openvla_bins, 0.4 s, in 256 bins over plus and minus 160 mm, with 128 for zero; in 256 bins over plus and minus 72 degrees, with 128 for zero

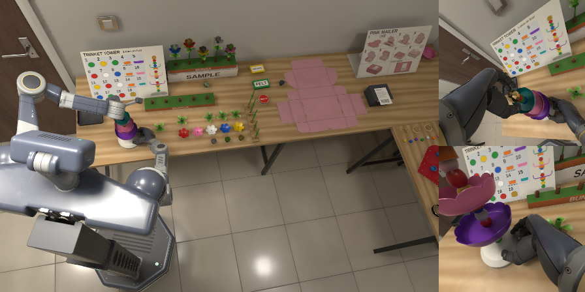R -449 -48 1790, -82 16 56, 10 -91 40, 29, tips 18 17 124, 16 78 125, 6 44 72, -9 41 64, -22 39 58. L -463 -161 1547, -8 39 92, 46 83 -32, 39, tips 15 -20 124, 24 -74 125, 7 -73 125, -10 -40 66, -21 -39 59. Base. Camera 1685, 8 -40 -91

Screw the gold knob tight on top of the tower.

128 128 128 128 128 128 81 128 128 128 128 128 128 128 128 128 128 128 128 128 128 128 129 128 128 131 114 97 104 128 128 128 128 128 128 128 128 128 128 128 128 128 128 128 128 128 128
